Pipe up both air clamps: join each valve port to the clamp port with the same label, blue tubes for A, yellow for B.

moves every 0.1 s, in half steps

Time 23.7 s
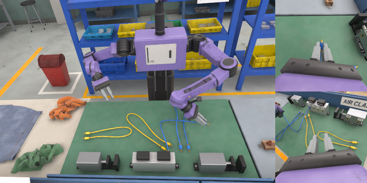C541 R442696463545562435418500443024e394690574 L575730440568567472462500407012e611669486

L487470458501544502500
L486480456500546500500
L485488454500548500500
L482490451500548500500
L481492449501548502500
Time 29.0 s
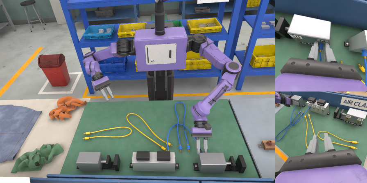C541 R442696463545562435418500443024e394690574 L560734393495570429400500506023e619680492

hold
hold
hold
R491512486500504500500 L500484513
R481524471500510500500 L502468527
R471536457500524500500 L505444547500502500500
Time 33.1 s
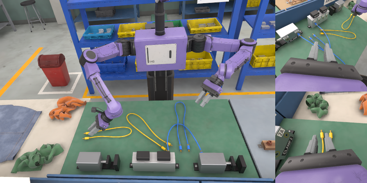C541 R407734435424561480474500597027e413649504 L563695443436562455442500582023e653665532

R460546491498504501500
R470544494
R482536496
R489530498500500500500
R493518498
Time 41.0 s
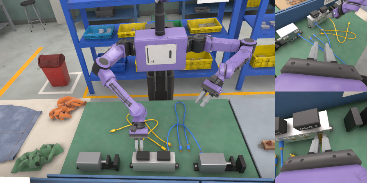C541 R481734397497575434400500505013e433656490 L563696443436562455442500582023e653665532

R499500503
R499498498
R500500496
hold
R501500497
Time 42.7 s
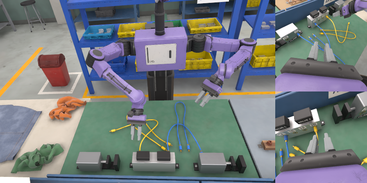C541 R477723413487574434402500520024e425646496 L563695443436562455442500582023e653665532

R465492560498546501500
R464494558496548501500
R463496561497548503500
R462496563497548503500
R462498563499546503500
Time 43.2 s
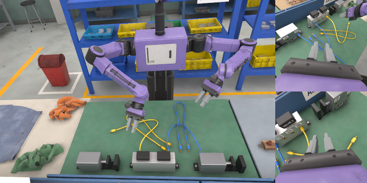C541 R469722426465572441414500552024e426641497 L563695443436562455442500582023e653665532

R462500563497546503500
R461502561497546503503
R462502559497548503500
R463504556499548503500
R466506553500548504500
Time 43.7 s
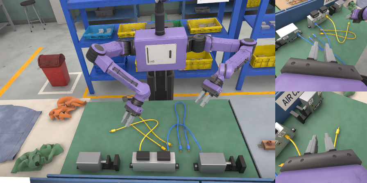C541 R460722439445570455437501578027e428638497 L563695443436562455442500582023e653665532

R469508548500546504500
R470510541500546504500
R471512536499546503500
R471516532500544504500
R471522526500540504500
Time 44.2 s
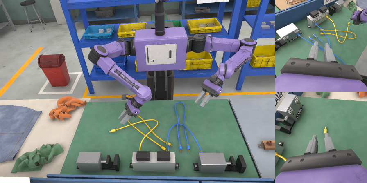C541 R454725447431568475466500594027e431640495 L563695443436562455442500582023e653665532

R472530517499528503500
R475534507498516501500
R484526502
R492514501500502500500
hold
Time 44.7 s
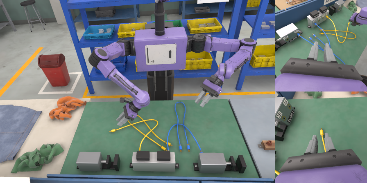C541 R450730448429568482476500597027e431644494 L563695443436562455442500582023e653665532

R500500500
hold
R497500499
R487510499
R475520494
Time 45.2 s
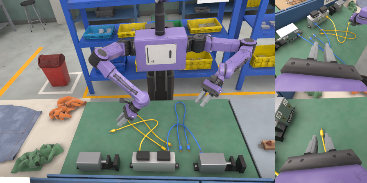C541 R449731448429568482476500597027e431644494 L563696443436562455442500582023e653665532

R463534492
R458542490500502500500
R460546491
R467544493
R479538495
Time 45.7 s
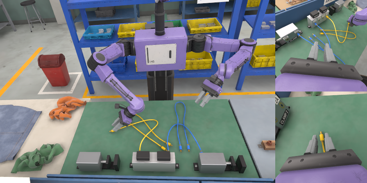C541 R441740446428568483477500597027e428649494 L563696443436562455442500582023e653665532

R487530499
R494518500
hold
hold
R500500500500500500474
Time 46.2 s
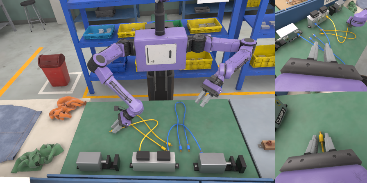C541 R440743446428568483477500597026e427652494 L563696443436562455442500582023e653665532

hold
hold
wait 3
R500478500
R499456498500498500500
R496428489500492500500
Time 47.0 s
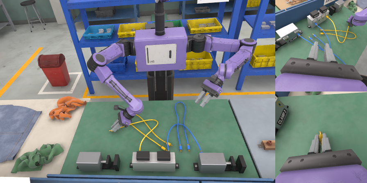C541 R440741446428568483477500597012e427650494 L563696443436562455442500582023e653665532

R491418482500484500500
R486428473500474500500
R486450469501464502500
R485470465501458502500
R485480461501454502500
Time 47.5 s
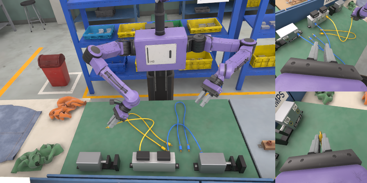C541 R437727440433568469458500591012e421641501 L563696443436562455442500582023e653665532

R483486459500454500500
R482490458500452500500
R481492456500454500500
R481496454500454500500
R482496451498454501500e460508536
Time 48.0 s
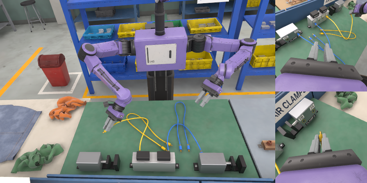C541 R434725431448568448429499571012e412641508 L563695443436562455442500582023e653665532

R482498451497452499500e462512535
R483500453498452501500e464514535
R481504456500454500500
R484506457500454500500
R485508459499454498500
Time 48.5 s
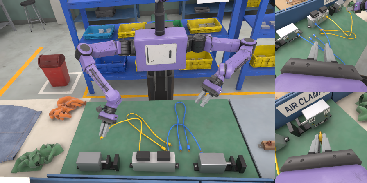C541 R430725420468567433409499542012e404645515 L563696443436562455442500582023e653665532

R488510462499454498500
R491512463500454500500
R491522459500458500500
R491532452500464500500
R493540453500476500500
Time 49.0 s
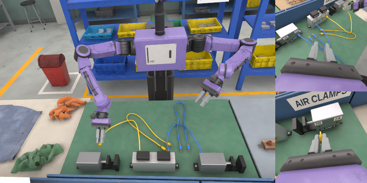C541 R428729411492567426401499511012e402649517 L563695443436562455442500582023e653665532

R497538463
R498526477
hold
R499502498
hold
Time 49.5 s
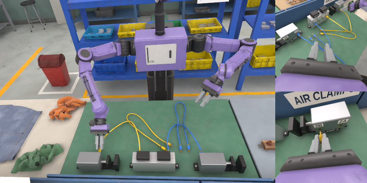C541 R427734406496567426400499506012e404652513 L563696443436562455442500582023e653665532

hold
R500502496
R500500489
R500500483501500497500
R501498478
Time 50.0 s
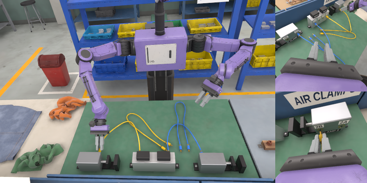C541 R427734405496567426400500506012e405651512 L563696443436562455442500582023e653665532

R498500477
R498498477
R498500477
R498498471
R498500471
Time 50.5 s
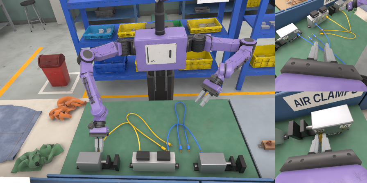C541 R427734402496568427400501506012e408651508 L563695443436562455443500582023e653665532

R497498469
R495498470
R496498467494500502500 L502504493
hold
hold
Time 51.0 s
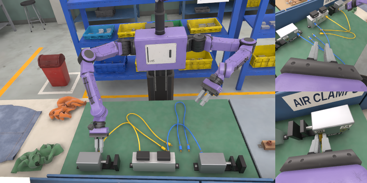C541 R427734401496569428400500506012e410650507 L563695444436562454443501582023e653665532

hold
hold
hold
R496498484 L497504492
R498498494
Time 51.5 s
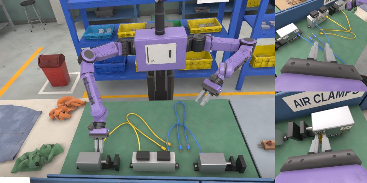C541 R427734400496569428400500506012e410651507 L563695444436562454442500582023e653665532

R498498501
R500498504
R502498506
R500498506 L500498500
hold
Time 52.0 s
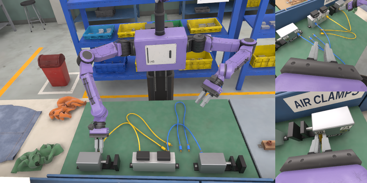C541 R427734400496567426400500506012e408652508 L563696443436562455442500582023e653665532

L498498501
hold
L499500503
R498498507500500500511
R500500504
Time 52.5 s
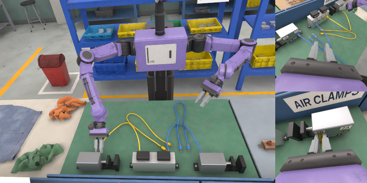C541 R427734401496567426400500506023e407652509 L563696442436562455442500582023e653665532

R501500502 L501498504
R502500495
L502500499
hold
R502500499
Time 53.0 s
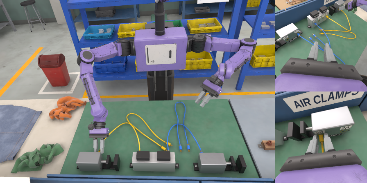C541 R427734400496567426400500506023e408652509 L563696443436562455443500582023e653665532

hold
hold
hold
R503484514 L500482500
R511468530 L500462500
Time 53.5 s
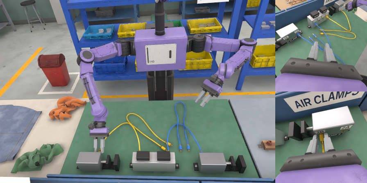C541 R428733401496567426400500506023e408651509 L563694443436562455442500582023e653665532

R536454546 L501434502
R569450553 L499414503
R599458549 L501404502
R619466539 L500408500501500502500
R629478531498498501500 L500424500e494490483
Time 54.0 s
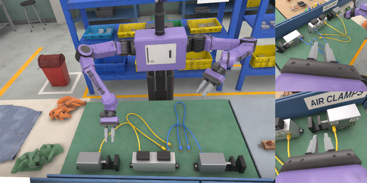C541 R445724411496567426400500506023e406646513 L563676443436562455442500582023e652662530

R634482527 L500444500e495496487
R634486527 L500468500
R633486525497500499500
R635490525496500500500
R634492523
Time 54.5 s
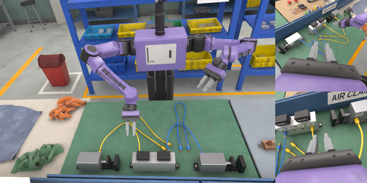C541 R474721417496565424400500505023e417642503 L563670443435562455442500582023e651661528

R636492522496498501500
R634492521498498501503
R634494521497498499500e600490454
R635496518497498499500
R635498518496498500500
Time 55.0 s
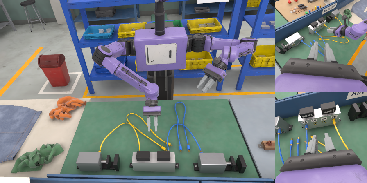C541 R503719422497564423400500504026e437639493 L563670443435562455442500582023e651661528

R636500516
R635506514496498500500
R633512508
R619528499496498500500
R598544487496498500500
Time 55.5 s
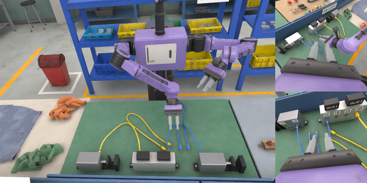C541 R531723423497561421400500503026e462644487 L563670443435562455442500582023e651661528

R563550479
R530546476
R506530481 L498500501
hold
hold
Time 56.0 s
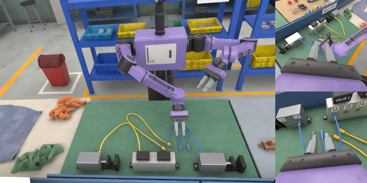C541 R537730420498561420400500503026e470653486 L563671443435562455442500582023e652661528

hold
hold
R500510487
R497520475
R497536463500502500500
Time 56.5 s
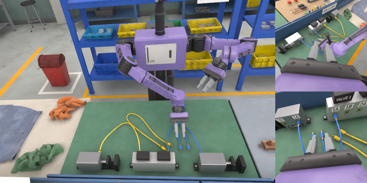C541 R537732417498561420400500503026e471654486 L563670443435562455442500582023e652661528

R497542458
R499546462
R499542468
R499538479498500501500
R498530488
